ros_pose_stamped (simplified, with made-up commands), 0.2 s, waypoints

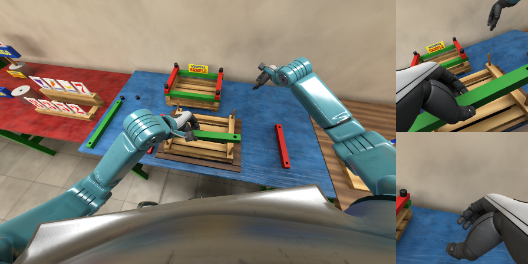R 606 -356 198, 34 27 -90, 77 -63 10, 41, tips 15 19 124, 21 75 125, 4 75 125. L 367 -31 197, -10 -41 -91, -97 23 0, 21, tips 16 -28 125, 21 -64 126, 4 -65 125. Base. Camera 117 -9 609, 53 -7 -85, -13 -99 0
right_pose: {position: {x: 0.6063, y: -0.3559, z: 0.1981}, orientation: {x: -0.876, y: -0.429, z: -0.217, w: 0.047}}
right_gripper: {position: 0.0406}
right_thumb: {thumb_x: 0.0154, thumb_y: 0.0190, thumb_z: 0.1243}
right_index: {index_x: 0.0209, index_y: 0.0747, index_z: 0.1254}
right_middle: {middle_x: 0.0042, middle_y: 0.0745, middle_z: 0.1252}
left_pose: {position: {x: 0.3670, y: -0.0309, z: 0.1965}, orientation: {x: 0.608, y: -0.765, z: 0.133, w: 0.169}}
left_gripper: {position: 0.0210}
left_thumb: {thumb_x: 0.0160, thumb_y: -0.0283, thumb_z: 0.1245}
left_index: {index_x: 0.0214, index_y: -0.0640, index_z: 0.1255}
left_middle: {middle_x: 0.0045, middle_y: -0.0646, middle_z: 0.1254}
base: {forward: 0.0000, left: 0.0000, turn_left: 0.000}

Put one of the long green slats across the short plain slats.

right_pose: {position: {x: 0.6052, y: -0.3870, z: 0.2011}, orientation: {x: -0.897, y: -0.385, z: -0.204, w: 0.073}}
right_gripper: {position: 0.0404}
right_thumb: {thumb_x: 0.0155, thumb_y: 0.0188, thumb_z: 0.1243}
right_index: {index_x: 0.0208, index_y: 0.0750, index_z: 0.1253}
right_middle: {middle_x: 0.0042, middle_y: 0.0742, middle_z: 0.1252}
left_pose: {position: {x: 0.3608, y: -0.0379, z: 0.1733}, orientation: {x: 0.584, y: -0.783, z: 0.128, w: 0.172}}
left_gripper: {position: 0.0065}
left_thumb: {thumb_x: 0.0175, thumb_y: -0.0444, thumb_z: 0.1203}
left_index: {index_x: 0.0207, index_y: -0.0542, index_z: 0.1226}
left_middle: {middle_x: 0.0039, middle_y: -0.0584, middle_z: 0.1233}
base: {forward: -0.0001, left: 0.0000, turn_left: 0.000}
